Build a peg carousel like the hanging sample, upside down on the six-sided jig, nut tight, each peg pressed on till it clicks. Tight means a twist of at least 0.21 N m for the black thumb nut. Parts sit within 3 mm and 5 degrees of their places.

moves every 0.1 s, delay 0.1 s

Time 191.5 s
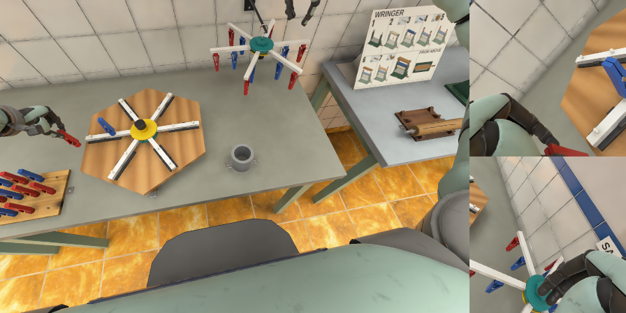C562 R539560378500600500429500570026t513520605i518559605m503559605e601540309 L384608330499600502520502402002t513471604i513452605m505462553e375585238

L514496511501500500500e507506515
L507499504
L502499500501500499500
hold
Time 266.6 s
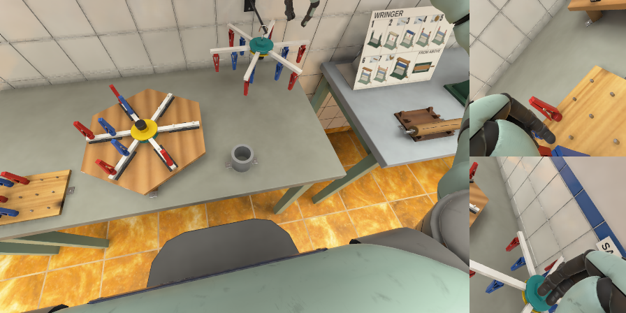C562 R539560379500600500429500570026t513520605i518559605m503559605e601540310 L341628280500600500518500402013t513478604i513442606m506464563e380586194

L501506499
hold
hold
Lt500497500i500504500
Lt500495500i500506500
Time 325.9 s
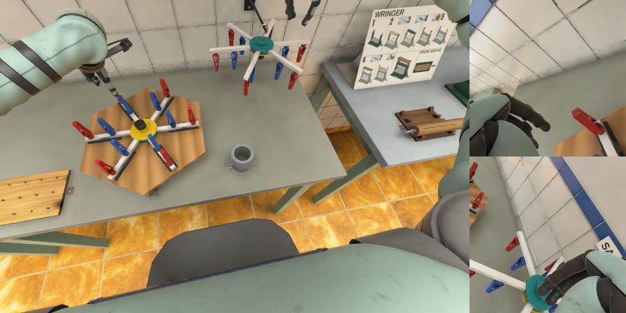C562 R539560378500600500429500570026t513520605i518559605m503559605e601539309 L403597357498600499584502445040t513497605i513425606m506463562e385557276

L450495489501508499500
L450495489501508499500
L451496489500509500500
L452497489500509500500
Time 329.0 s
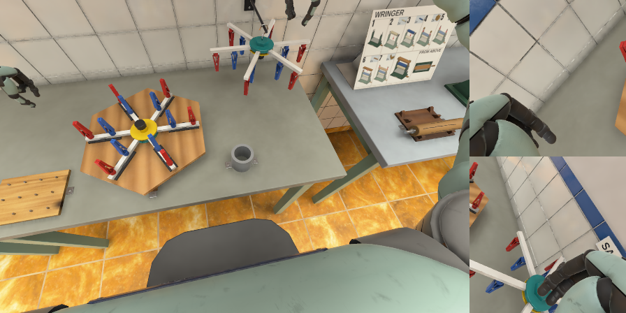C562 R539560378500600500429500570026t513520605i518559605m503559605e601540309 L367595344500600500511500401012t513479604i513445605m506463562e369555247

L511499494500518500500
L512499494500519500500
L512499494500519500500
L512500493500518500500
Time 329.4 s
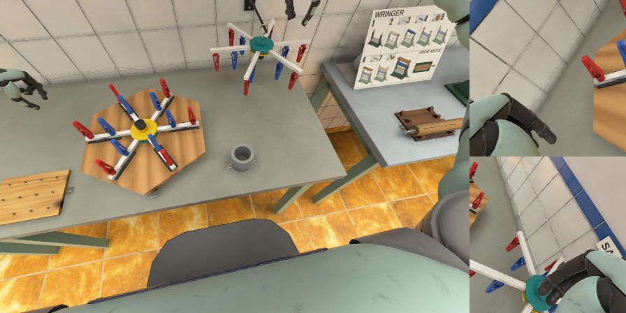C562 R539560378500600500429500570026t513520605i518559605m503559605e601540309 L372596342500600501482500402013t513478604i513443606m506463562e369556246

L513500493499518499500
L513499493499518500500
L513499494500518500500
L513500493500518500500
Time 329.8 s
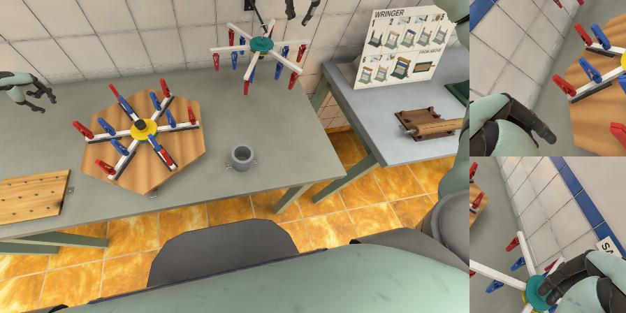C562 R539560378500600500429500570026t513520605i518559605m503559605e601540309 L378596339500600500456500410013t513478604i513443606m506463562e369559247

L513500493500518500500
L514500493500518500500
L515499493500518499500
L515499492500518499500
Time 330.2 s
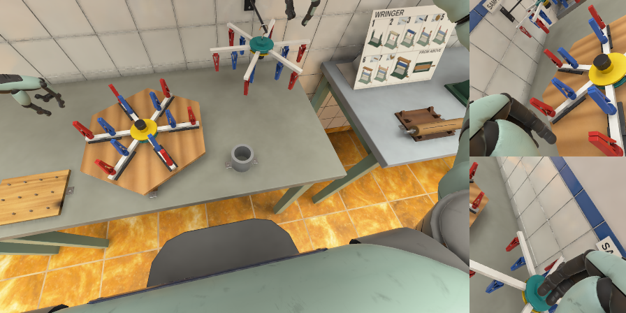C562 R539560378500600500429500570026t513520605i518559605m503559605e601540309 L384597337500600500432500426013t513478604i513443606m506463562e370561249

L515500492500518500500
L516500492499518500500
L517500492499518500500
L517500491500518500500
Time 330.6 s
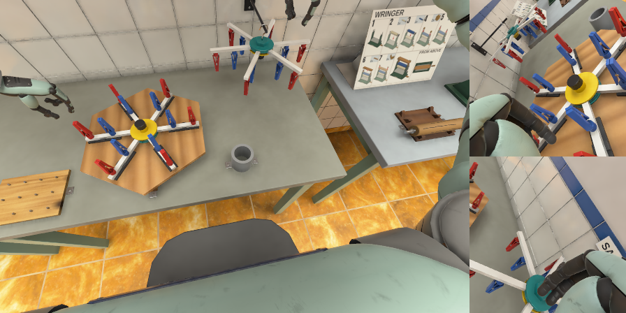C562 R539560378500600500429500570026t513520605i518559605m503559605e601540309 L390597334500600500415500448013t513478604i513443606m506463562e371562252

L518500491500518500500
L519501490500519500500
L519501490500519500500
L520501490499518500500
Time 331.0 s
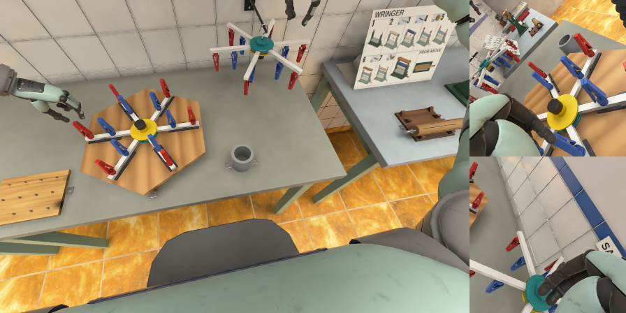C562 R539560378500600500429500570026t513520605i518559605m503559605e601540309 L398598330500600501403500475013t513478604i513443606m506463562e373563255

L523501489499518500500
L525502488500518500500
L526502487500518500500
L528503486500517500500
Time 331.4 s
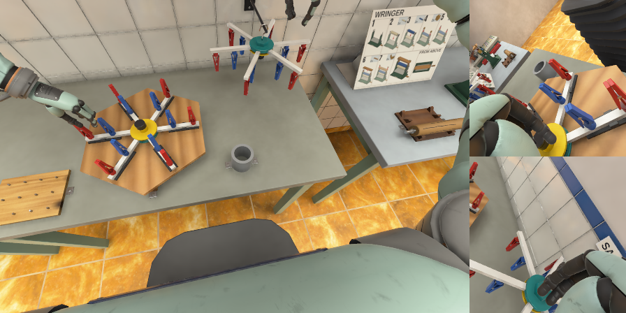C562 R539560378500600500429500570026t513520605i518559605m503559605e601539309 L409600325500600500400500503013t513478604i513443606m506463562e375565258

L528504486499515499500
L523505488499511499500
L516505491500507500500
L508503495500504500500
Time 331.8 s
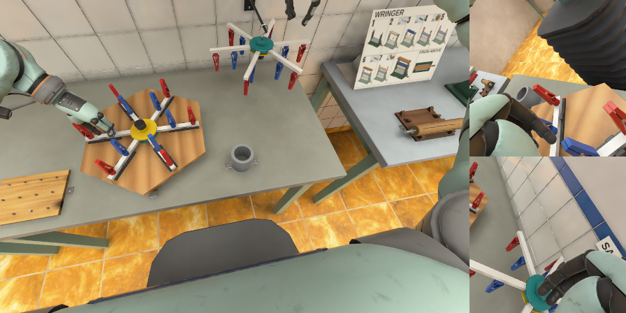C562 R539560378500600500429500570026t513520605i518559605m503559605e601539309 L419602320500600500403500523013t513478604i513443606m506463562e376567259

hold
hold
hold
hold
L500500498
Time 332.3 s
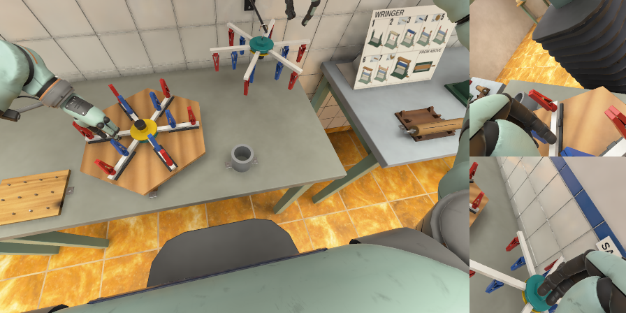C562 R539560378500600500429500570026t513520605i518559605m503559605e601540309 L421603319500600500403500525013t513478604i513443606m506463562e376568260

L500502497i500501500
L500502497t500496499i500506499
L500501498t500498500i500501500
L501505499
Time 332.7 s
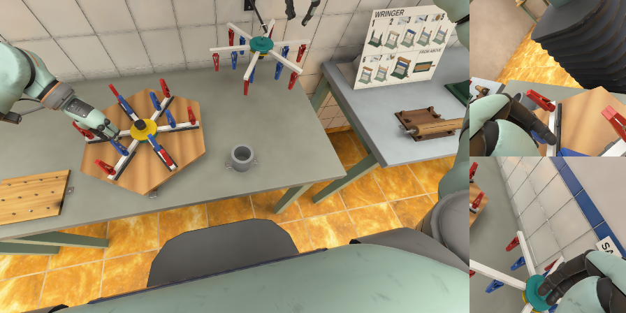C562 R539560378500600500429500570026t513520605i518559605m503559605e601540309 L420604319500600500403500525009t513476604i513447605m506463562e376568259

L501511499i499498500
L500512499
L500510499
L500505498
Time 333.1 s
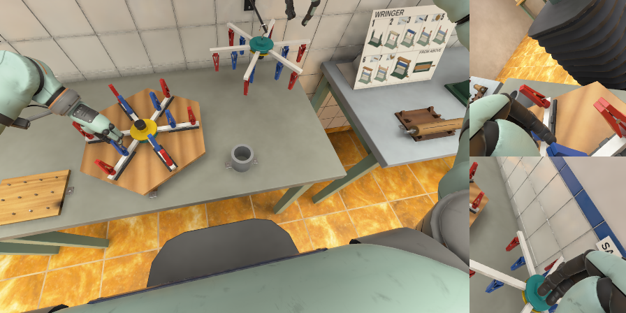C562 R539560378500600500429500570026t513520605i518559605m503559605e601540309 L421610319500600500403500525010t513477605i512445605m506463562e377571259

hold
hold
Lt499497500i500503500
Lt500495500i501505500
Lt500495500i501505500
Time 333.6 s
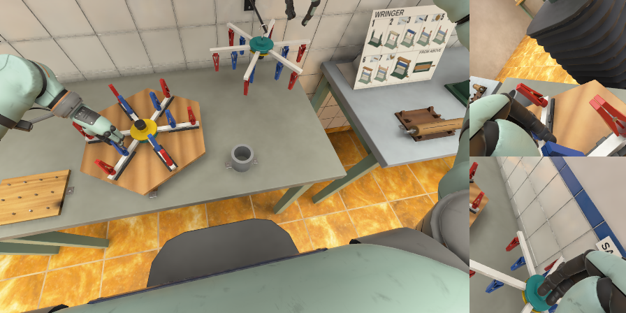C562 R539560378500600500429500570026t513520605i518559605m503559605e601540309 L421610319500600500403500525007t513474605i513447605m506463562e377572259

Lt500495500i501505500
Lt500495500i500505500
Lt500498499i500502499
Lt501493497i501507497m500500499
Lt501488495i502512495m500500497
